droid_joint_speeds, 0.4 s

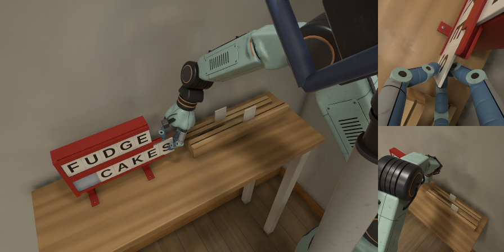R joints -33 30 94 31 48 0, 400 397 97, -14 44 -89, 97 22 -5, 0, tips 0 -10 146, 5 4 146, -6 4 145. Torso joints 283. Base. Camera -154 444 765, 67 -14 -73, -25 -97 -5

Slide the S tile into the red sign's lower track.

[-0.11, 0.07, -0.11, -0.06, 0.00, 0.16, 0.98, 0.000, 0.000, 0.000, 0.000, 0.000, 0.000, 0.000, 0.000, 0.000, 0.000, 0.000, 0.000, 0.000]
